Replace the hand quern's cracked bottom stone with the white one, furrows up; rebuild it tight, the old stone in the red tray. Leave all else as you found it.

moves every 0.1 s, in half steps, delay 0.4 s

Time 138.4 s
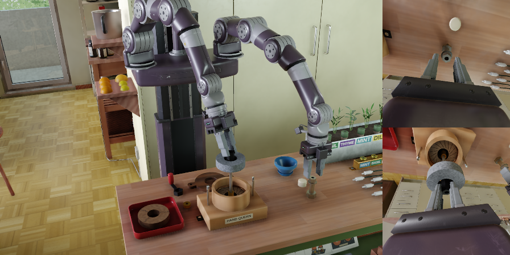C525 R523648515524592468580500560021e483541569 L600682533499600500596501528038e573579578

R497508503 L497508503
R497506503 L497508503
R497506503 L497506503
hold
L498498501
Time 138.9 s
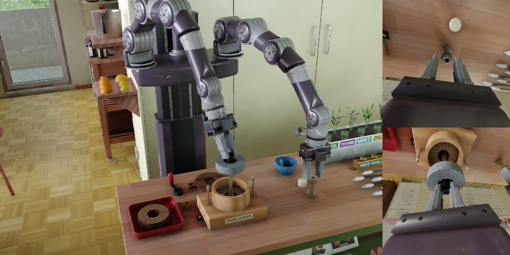C525 R522650515524592468580500560021e483543568 L599684533500600500596500528038e572581578

hold
hold
R495508503 L497496503500500500462
R495526503
R495550503
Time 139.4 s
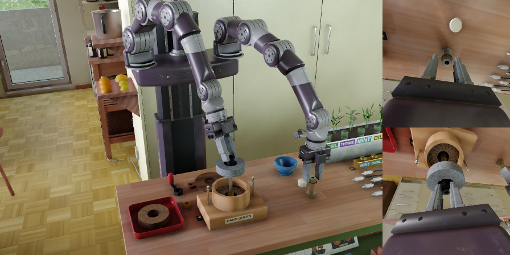C525 R523653515524591468580500560021e484544568 L599687533500600500596500528038e572583578

R495568503
R495574503
R495570503
R497550505
R497532505
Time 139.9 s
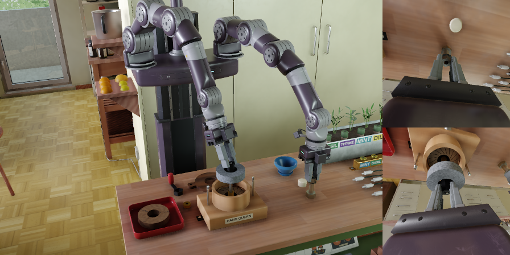C525 R523661515524591468580500560021e485549567 L599687534500600500596500528021e572583578

R495520503
R495514503
R497508505
hold
hold
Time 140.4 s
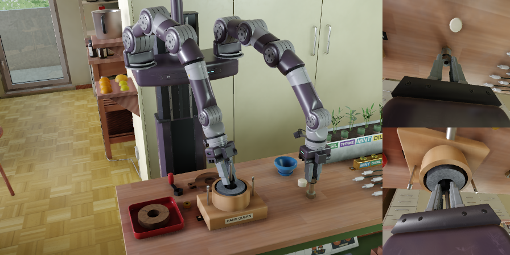C525 R523676515524591467580500560021e487563564 L599687533500600500596500528021e572583578

R495498503500500500517e491512512 L493492502501498498500e499506502
R495496503 L485484500e493488494
R497494503 L472472495500496500500e489468485
R498494501 L457464491500494500500
R498490501 L436452485500490500500
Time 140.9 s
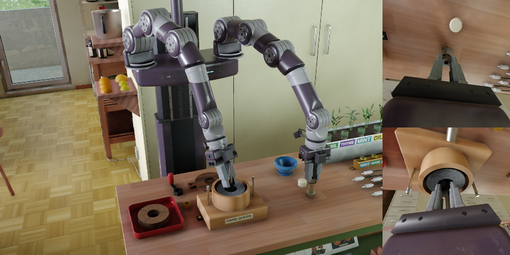C525 R523678515524591467580500560021e487566564 L599687534500600500596500528021e572583578

R498482501 L418440483500488500500
R497474503 L408432480500488500500
R497470505 L406432482500488500500
R490476514 L406432480502488501500
R483484525499498502500 L409432478502488501500
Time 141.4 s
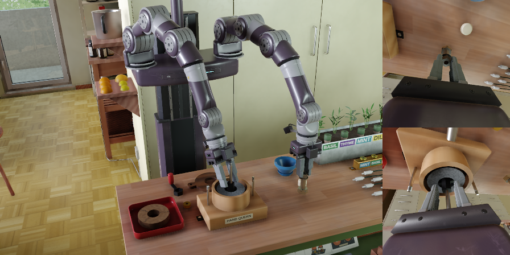C525 R522676515524591467580500560038e486566565 L588678531501600500594499534021e568573575

R466492545500488508500e486480521 L409434478499488502500
R450500564500474515500 L406434480499486502500
R442520574502458523500 L406432482500486500500
R439538575505446528503 L406432480500488500500
R442552572507438531500 L407434478500488500500
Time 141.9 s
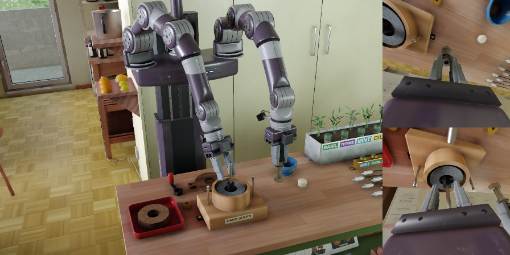C525 R520671518524592468579501561038e485560567 L565662525501600501590499544021e553556572

R443558568509436529500 L409434476500488500500
R443562568510436525500 L413436477500488500500
R444560566511438521500 L420444481499488502500
R444558566513438520500 L437468488499490502500
R446556564514440518500 L457492491500494500500
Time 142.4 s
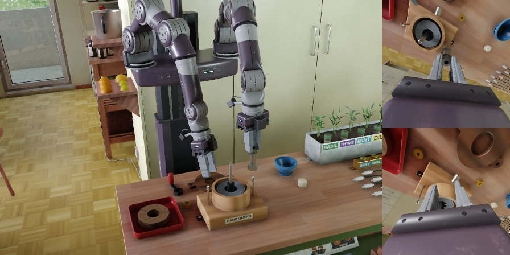C525 R505679536515597480544512589041e481559570 L541645519501600501584499554021e538545573

R458546551511450513500 L478510496
R470534538510464509500 L492514500
R484518521505480505500
R496506509501492502500
R499500504
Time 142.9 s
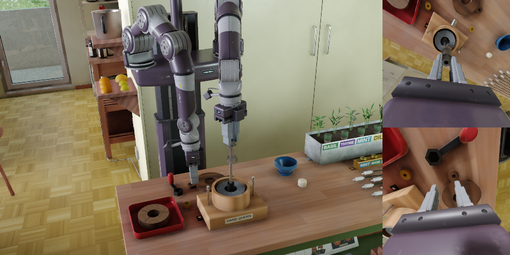C525 R491695553503600496488504599041e483568566 L524637515501600501580499561021e528542573

hold
hold
R499498502
hold
hold
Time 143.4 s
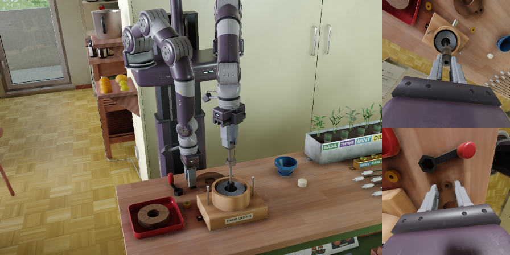C525 R488699556500600500474500597041e483573564 L524639515500600501580499560021e527544573

hold
hold
L501498502
L503498503
R501498504
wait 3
L499500504
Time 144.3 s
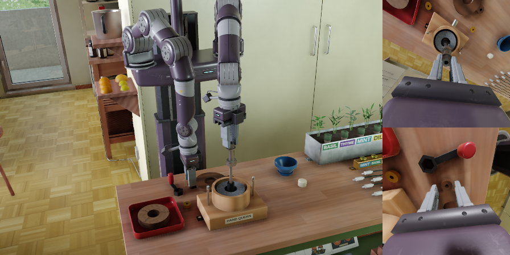C525 R488699556500600500475500597041e483573564 L525639515500600501580499561021e528544573

L499506504
L501508502499500502500
L501508502
L501510504
R499498502 L501512504
L501508502
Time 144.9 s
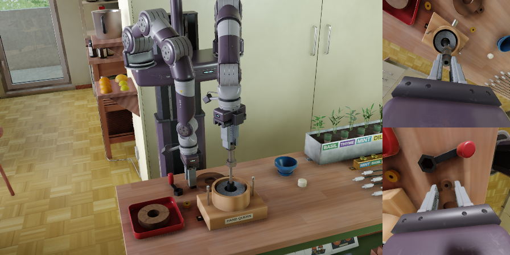C525 R488699556500600500475500597041e483573565 L524640515500600501580499560021e528544573

L499508502
L501508504
hold
hold
hold
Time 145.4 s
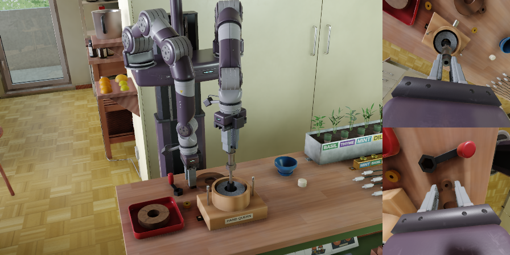C525 R488699556500600500475500597041e483573565 L524643515499600500580500560021e528546572

L501510502
L501526502
L501546504
L501558504
L499552504
L499534502
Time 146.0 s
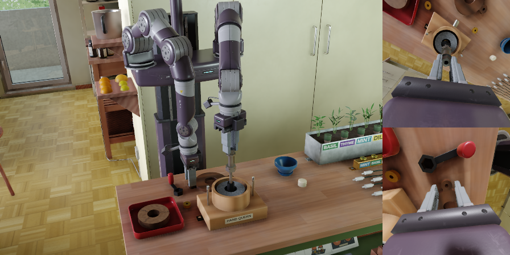C525 R488699556500600500475500597041e483573565 L524644515499600500580500560021e528548571

L499522502
L499516502
L499508504
hold
hold
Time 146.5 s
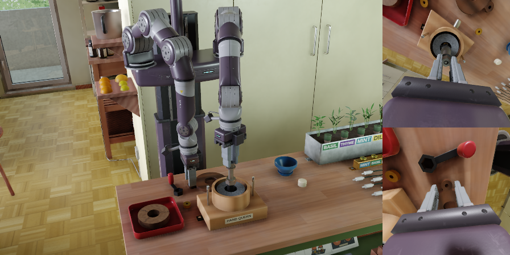C525 R489699556500600500475500597041e483573565 L525657515499600501580500561021e528557569

hold
L499500502500500500516
hold
L499498502
L499492502
L501484502
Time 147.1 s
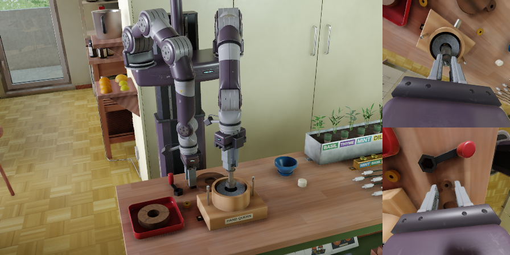C525 R488699556500600500475500597041e483573564 L524659515500600501580500561021e528559569

L500472506500502500500
L501460519500518500500
L503460536500536500500
L505490559500554500500
L507524578500564500503
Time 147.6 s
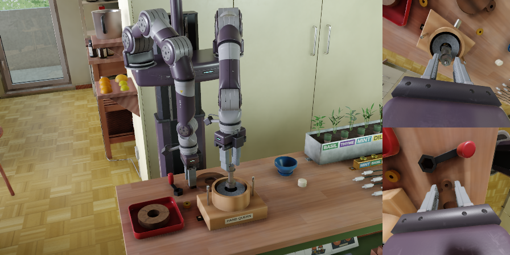C525 R488699556500600500475500597041e483573565 L525658515500600501580500561037e528558569

L506550586502572501500
L506558586502576501500
L508562587502578501500
L508562589500580500500
L508562589500580500500
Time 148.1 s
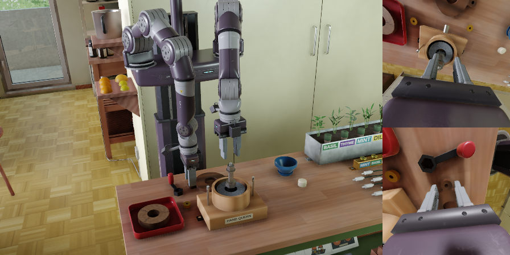C525 R488699556500600500475500597041e483573564 L525655526500600500596500529040e528547573

L506562588499580502500
L506566582501578502500
L508572574500578500503
L505580559500576500500
L501582544500572500500
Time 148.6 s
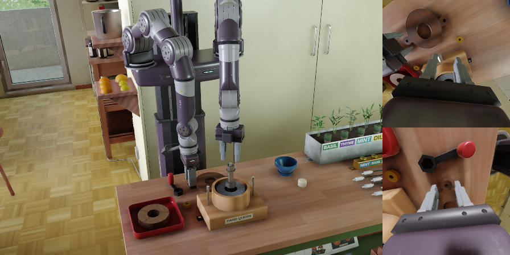C525 R488699556500600500475500597041e483573564 L527672548501600500592500460040e528550575

L502570525500556500500
L501550513498540499500
L499526504498522499500
L499510502
hold
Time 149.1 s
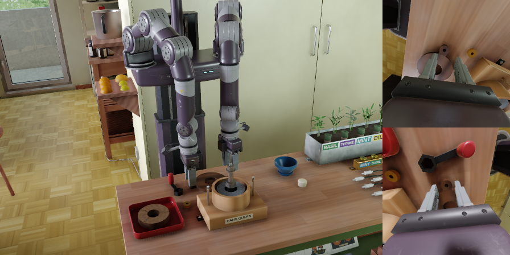C525 R488699556500600500475500597041e483573564 L529692565500600501545500410043e528566575

hold
hold
hold
hold
L498498499
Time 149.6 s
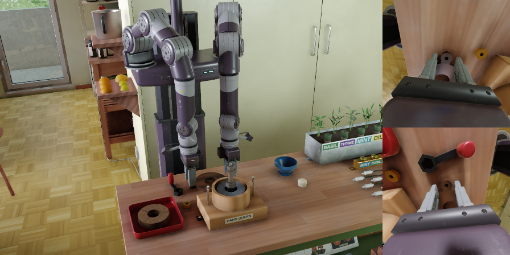C525 R488699556500600500475500597041e483573564 L529699566501600500527500404043e528574577

hold
L499498502
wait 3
R498504501 L501504504
R498508501 L501508504499500502500
R499510504 L501510504
R499510502 L501510504
R499510504 L501510504
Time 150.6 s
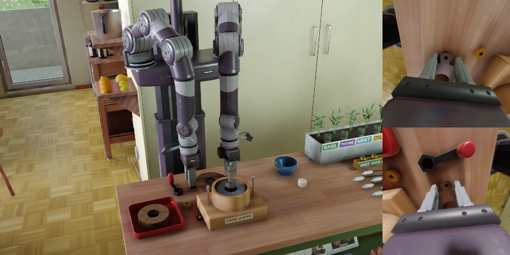C525 R488699556500600500475500597041e483573564 L529699566501600500527500404043e528573577

R499510502 L501510502
R499510502 L499510502
R498508501 L499506502
L499502502
hold
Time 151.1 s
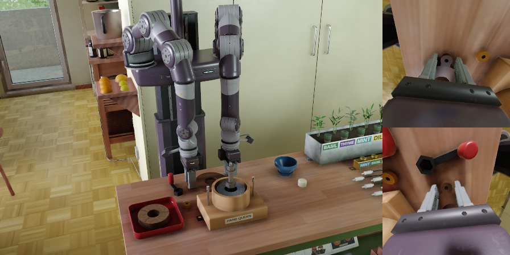C525 R488701556500600500475500597041e483576564 L529702566500600500527500404043e529576576

hold
R499498502500498500460 L499498502500500500460
L499498502500500500460
R499498502500500500500 L499500502500500500472
hold
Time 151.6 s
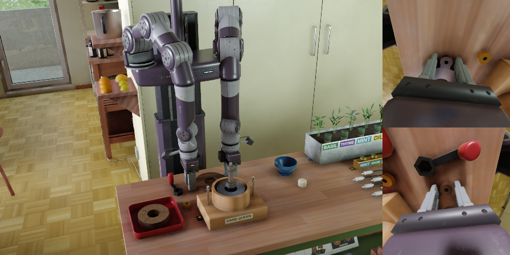C525 R488703556500600500475500597041e483577564 L529704566500600500527500404043e529578576

hold
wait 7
Le500500484
Le500498475
Le500498467
L499498504500500500500e501498471
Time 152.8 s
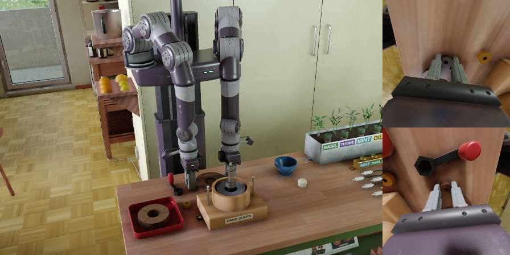C525 R488703556500600500474500597027e483577564 L529704566500600500527500404027e529578576

hold
hold
hold
hold
R499492504 L501492504
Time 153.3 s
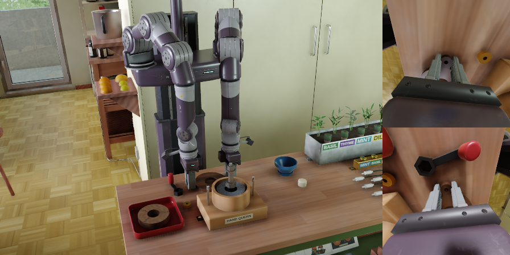C525 R488703556500600500475500597027e483577564 L529704566499600500527500404027e529577574

R499482502 L501480504e498482477
R499464502 L499462504e499464448
R499446502 L499446502
R501422498 L500420500
R501404496 L501402496
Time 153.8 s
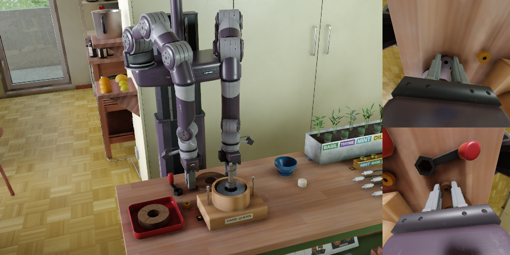C525 R488702556500600500474500597027e483577564 L529703566499600500527500404027e529577573

R503408490 L503408490
R506420485 L504418485
R508430477 L507430481
R508446477 L507446479
R505462481 L506460483
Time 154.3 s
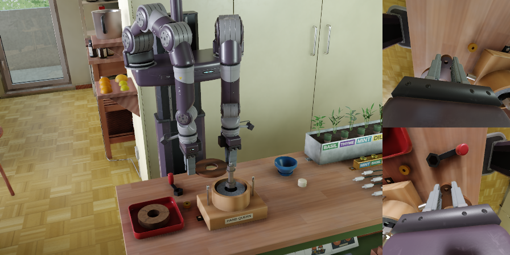C525 R489684555500600500474500597027e483561564 L529685565500600500527499404027e528561567

R505470483500500500500 L504468485
R505470483 L504468485
R507468479e490478506 L506468483e508478508
R508468475e483480510 L507468479e511480520
R515452456e476474514 L514452460
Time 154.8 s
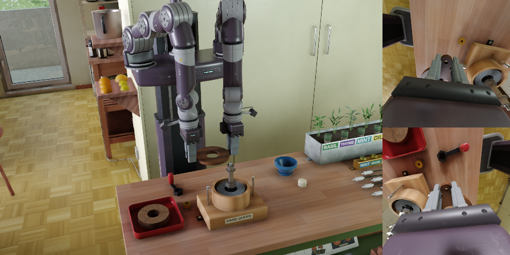C525 R490670550500600499474501597027e485545560 L531670560500600500526500404027e530545571

R523434436 L520434437
R527432420 L525434420
R529442412 L527442412
R532450407 L529450406
R532462407 L529462406
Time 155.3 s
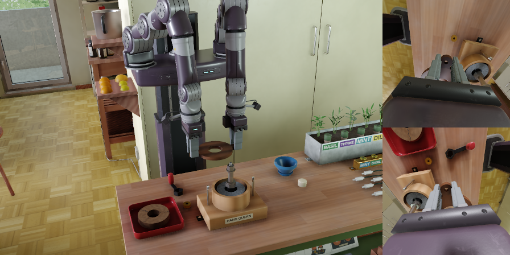C525 R493660542500600500474500596027e482538561 L534660552500600500527500404027e532538574

R530490415 L527492414
R525524428 L521526427
R516564453 L513564452
R510590476 L507590475
R504594493 L500592492
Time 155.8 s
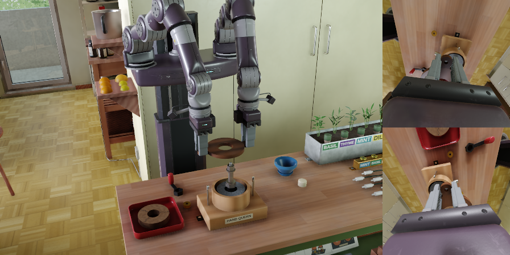C525 R500647519499600501474499597027e479537560 L542647529500600501527501404027e537536574

R501578502 L498576499
R498550506 L497550503
R498526506 L497526503
R499510504 L497510503
hold
